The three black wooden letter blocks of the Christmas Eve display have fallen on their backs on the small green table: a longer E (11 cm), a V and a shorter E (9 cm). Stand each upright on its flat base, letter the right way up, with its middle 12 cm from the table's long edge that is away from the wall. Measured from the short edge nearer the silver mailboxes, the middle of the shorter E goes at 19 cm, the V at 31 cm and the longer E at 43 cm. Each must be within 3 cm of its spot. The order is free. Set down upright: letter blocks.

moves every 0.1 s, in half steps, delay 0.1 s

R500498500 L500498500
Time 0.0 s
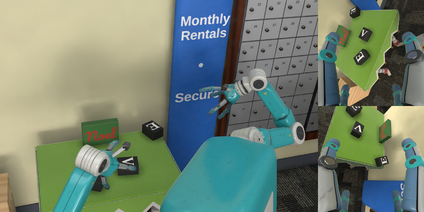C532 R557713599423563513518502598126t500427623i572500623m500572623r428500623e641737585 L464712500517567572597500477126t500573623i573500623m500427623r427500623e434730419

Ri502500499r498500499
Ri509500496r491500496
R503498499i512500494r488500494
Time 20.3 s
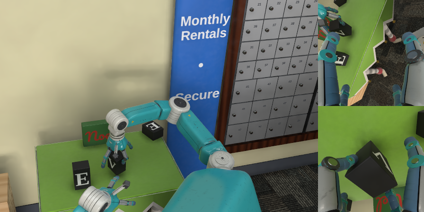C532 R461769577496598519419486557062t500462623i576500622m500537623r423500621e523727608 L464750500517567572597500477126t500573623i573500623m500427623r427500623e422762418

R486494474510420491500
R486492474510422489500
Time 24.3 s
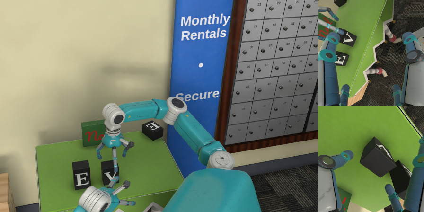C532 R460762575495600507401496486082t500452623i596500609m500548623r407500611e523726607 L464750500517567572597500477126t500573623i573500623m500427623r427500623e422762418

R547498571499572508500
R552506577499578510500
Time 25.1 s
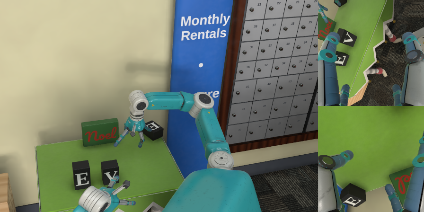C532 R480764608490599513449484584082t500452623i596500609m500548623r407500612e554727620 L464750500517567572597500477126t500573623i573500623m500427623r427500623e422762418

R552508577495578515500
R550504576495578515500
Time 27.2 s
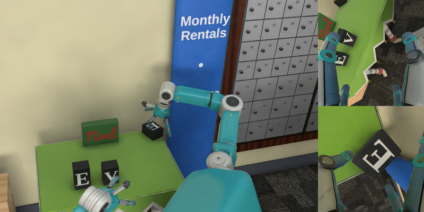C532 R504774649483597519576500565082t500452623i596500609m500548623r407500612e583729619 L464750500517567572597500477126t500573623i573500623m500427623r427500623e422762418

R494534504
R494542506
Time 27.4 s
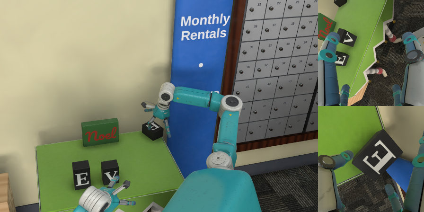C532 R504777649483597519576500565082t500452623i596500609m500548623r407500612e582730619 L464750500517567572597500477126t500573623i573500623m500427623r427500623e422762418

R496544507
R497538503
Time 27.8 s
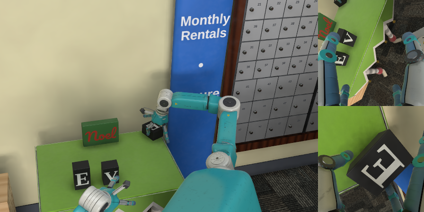C532 R503787650483597519576500565082t500452623i596500609m500548623r407500612e581731620 L464750500517567572597500477126t500573623i573500623m500427623r427500623e422762418

R502506501
hold
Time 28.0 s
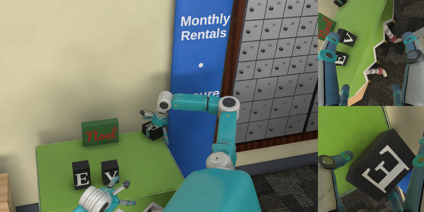C532 R503788650483597519576501565082t500452623i596500609m500548623r407500612e581731620 L464750500517567572597500477126t500573623i573500623m500427623r427500623e422762418

hold
R501496498
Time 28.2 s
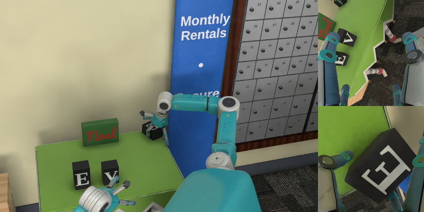C532 R503788650483597519576501565082t500452623i596500609m500548623r407500612e581731620 L464750500517567572597500477126t500573623i573500623m500427623r427500623e422762418

Rt500504500m500496500
Rt500512500m500488500
Rt500512500m500488500
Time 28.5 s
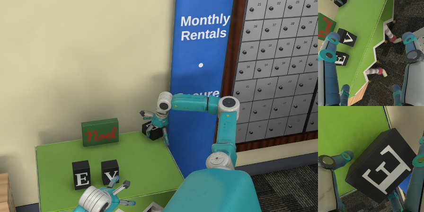C532 R503788650483597519576501565074t500457623i596500609m500544623r407500612e581731620 L464750500517567572597500477126t500573623i573500623m500427623r427500623e422762418

Rt500511500m500488500
Rt500502500m500496500r497500497
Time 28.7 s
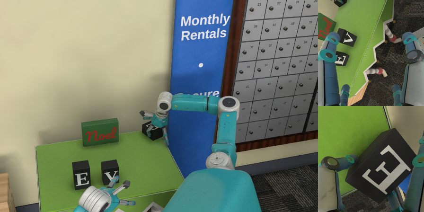C532 R503788650483597519576501565063t500463623i596500609m500539624r407500612e581731620 L464750500517567572597500477126t500573623i573500623m500427623r427500623e422762418

Rt500505499i498500502m500492498r499500499
Rt500506498i494500505m500490497r502500502
Rt500508498m500488497r504500503
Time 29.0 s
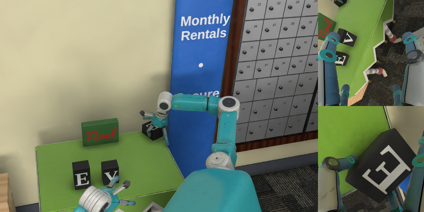C532 R503788650483597519576501565062t500463623i594500610m500538623r409500613e581731620 L464750500517567572597500477126t500573623i573500623m500427623r427500623e422762418

R500496500i494500505r504500503
R500492500i495500504m500489498r504500503
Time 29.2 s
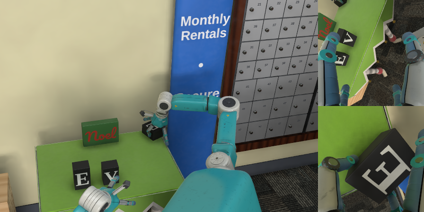C532 R503788650483597519576501565062t500463623i591500613m500538623r411500615e581731620 L464750500517567572597500477126t500573623i573500623m500427623r427500623e422762418

R499486502501500498500i495500504r504500503
R496474505497500497500
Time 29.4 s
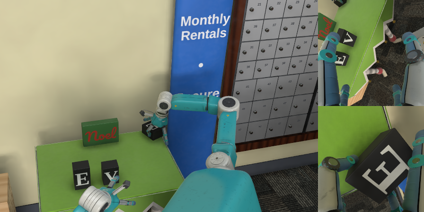C532 R502788650483597519576500565062t500463623i589500615m500538623r413500616e581731620 L464750500517567572597500477126t500573623i573500623m500427623r427500623e422762418

R492466510494498494500
R485460518487500489500e451500508
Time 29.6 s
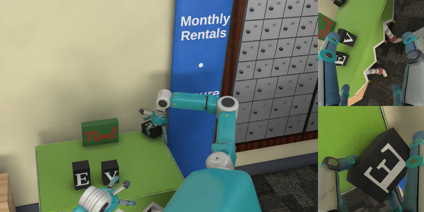C532 R502785651485597517576500565062t500463623i586500617m500538623r415500617e580731620 L464750500517567572597500477126t500573623i573500623m500427623r427500623e422762418

R479454524482500485500e429500509
R473452529479498482500e409500507
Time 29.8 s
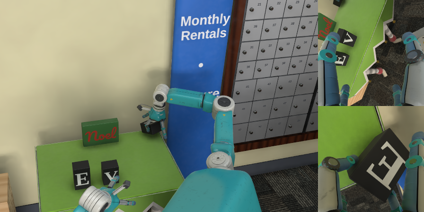C532 R500781653490599512576500565062t500463623i586500617m500538623r415500618e575732621 L464750500517567572597500477126t500573623i573500623m500427623r427500623e422762418

R474454525481494483500
R475458506487484487500
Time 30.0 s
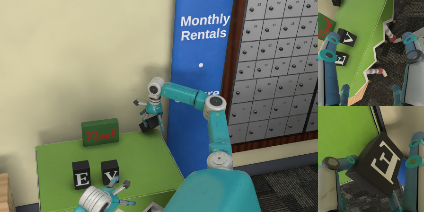C532 R497776656497600503575500566062t500463623i586500617m500538623r416500618e566732622 L464750500517567572597500477126t500573623i573500623m500427623r427500623e422762418

R481464483494468492500
R485474457501450496500
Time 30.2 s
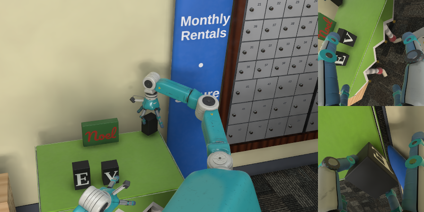C532 R495772656501600499570500571062t500463623i586500617m500538623r416500618e558731621 L464750500517567572597500477126t500573623i573500623m500427623r427500623e422762418

R489486435506434500500
R491490421508426503500
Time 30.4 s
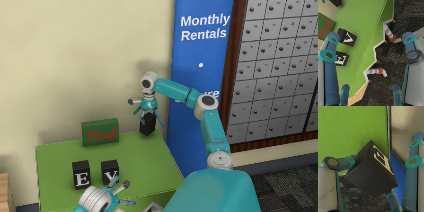C532 R493770649502600501547498588062t500463623i586500617m500538623r416500618e558730621 L464750500517567572597500477126t500573623i573500623m500427623r427500623e422762418

R491492415508422501500
R489494414507420498500
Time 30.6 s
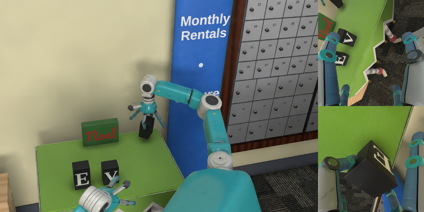C532 R492770640500600505520495598062t500463623i586500617m500538623r416500618e561730621 L464750500517567572597500477126t500573623i573500623m500427623r427500623e422762418

R489494414507420498500
R489494414508420496500e503488497
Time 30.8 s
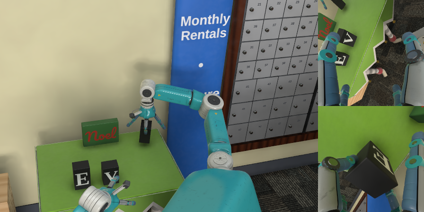C532 R490770630499600508490492599062t500463623i586500617m500538623r416500618e562730621 L464750500517567572597500477126t500573623i573500623m500427623r427500623e422762418

R492494413510420495500e497488497
R490492412510420495500
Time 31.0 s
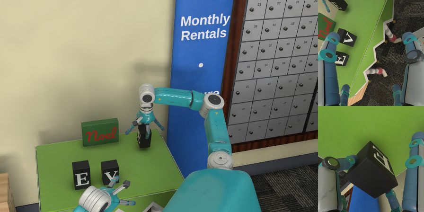C532 R490769621498599511461489591062t500463623i586500617m500538623r416500618e562728621 L464750500517567572597500477126t500573623i573500623m500427623r427500623e422762418

R489494414509420492500
R489494414510422491500
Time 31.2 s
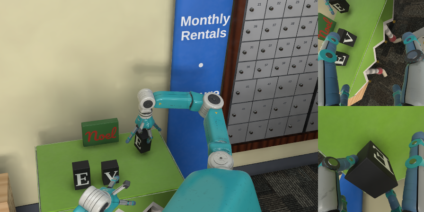C532 R488769612497599514435487575062t500463623i586500617m500538623r416500618e560728620 L464750500517567572597500477126t500573623i573500623m500427623r427500623e422762418

R489494414511422491500
R489494414511420491500
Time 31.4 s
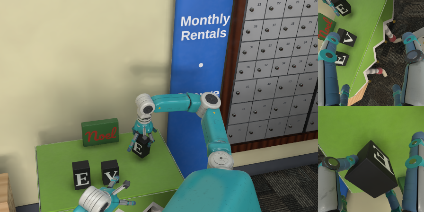C532 R487769603496598517416487552062t500463623i586500617m500538623r416500618e556728620 L464750500517567572597500477126t500573623i573500623m500427623r427500623e422762418

R491494415510422489500e453492490
R491494415511424487500e450486487
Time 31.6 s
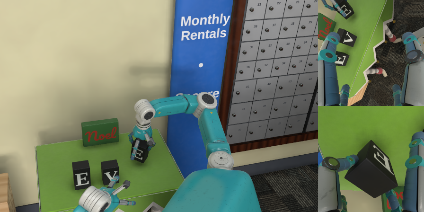C532 R486769594494598520404489524062t500463623i586500617m500538623r416500618e551727619 L464750500517567572597500477126t500573623i573500623m500427623r427500623e422762418

R493496417513426486500
R492500430511438487500
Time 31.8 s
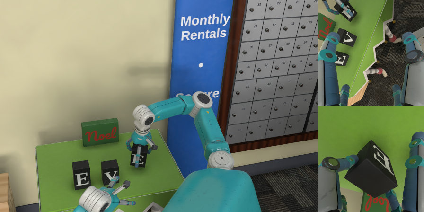C532 R485769585493597523400494496062t500463623i586500617m500538623r416500618e545725617 L464750500517567572597500477126t500573623i573500623m500427623r427500623e422762418

R493504447508452490500
R497506467504470495500
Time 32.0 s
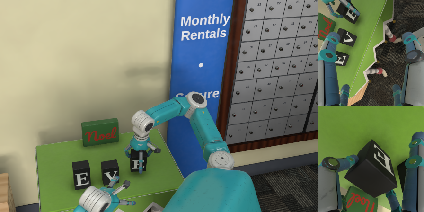C532 R484769579493597525403499477062t500463623i586500617m500538623r416500618e540726616 L464750500517567572597500477126t500573623i573500623m500427623r427500623e422762418

R500506483501486498500
R502504494
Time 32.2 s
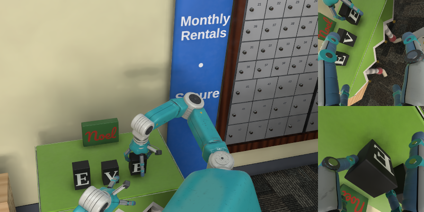C532 R484770577492597525404500471062t500463623i586500617m500538623r416500618e538726616 L464750500517567572597500477126t500573623i573500623m500427623r427500623e422762418

hold
hold
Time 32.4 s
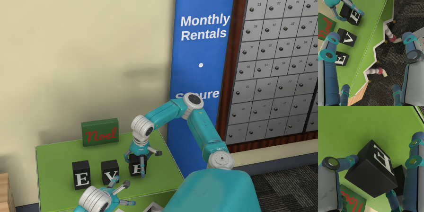C532 R484771577492597525404500471062t500463623i586500617m500538623r416500618e538726616 L464750500517567572597500477126t500573623i573500623m500427623r427500623e422762418

hold
R499502502494500498500
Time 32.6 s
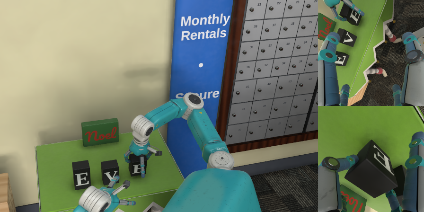C532 R484771577492597525404500471062t500463623i586500617m500538623r416500618e538726616 L464750500517567572597500477126t500573623i573500623m500427623r427500623e422762418

R499508502489500496500
R501514503485502495500
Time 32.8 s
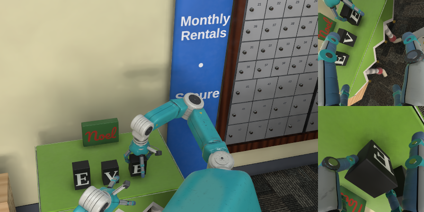C532 R484772577494598521404500471062t500463623i586500617m500538623r416500618e539727616 L464750500517567572597500477126t500573623i573500623m500427623r427500623e422762418

R501518503485502495500
R499516502489502496500
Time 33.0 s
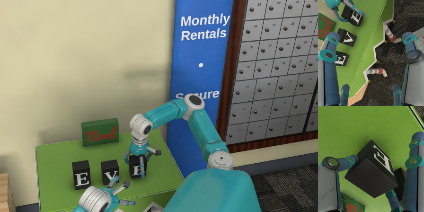C532 R484774577496599515404500472062t500463623i586500617m500538623r416500618e540729617 L464750500517567572597500477126t500573623i573500623m500427623r427500623e422762418

R500512500
R502506501
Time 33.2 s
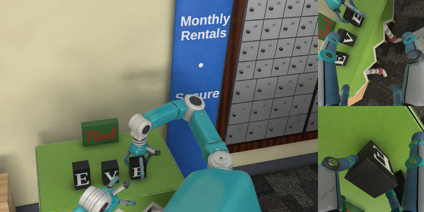C532 R484776577497599513404501472061t500463623i586500617m500538623r416500618e540730617 L464750500517567572597500477126t500573623i573500623m500427623r427500623e422762418

R502504501
hold
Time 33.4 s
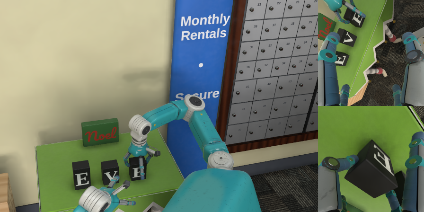C532 R484777577497599513404500472061t500463623i586500617m500538623r416500618e541730617 L464750500517567572597500477126t500573623i573500623m500427623r427500623e422762418

hold
Rt500506499i499500500m500492499
Rt500502500i499500500m500497500
Rt500499500i501500500m500501500
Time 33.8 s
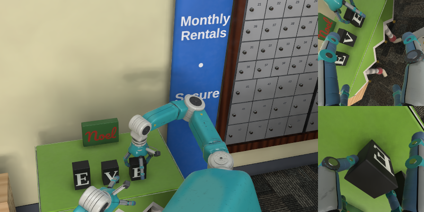C532 R484777577497599513404500472061t500463623i585500618m500538623r416500618e541730617 L464750500517567572597500477126t500573623i573500623m500427623r427500623e422762418

Rt500498500i500500501m500502500
Rt500497500i499500501m500503500
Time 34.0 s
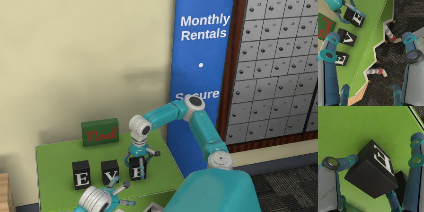C532 R484777577497599513404501472064t500462623i585500617m500539623r416500618e541730618 L464750500517567572597500477126t500573623i573500623m500427623r427500623e422762418

R501496498t500496500i500500501m500504500
Rt500491500i505500496m500508500r494500496
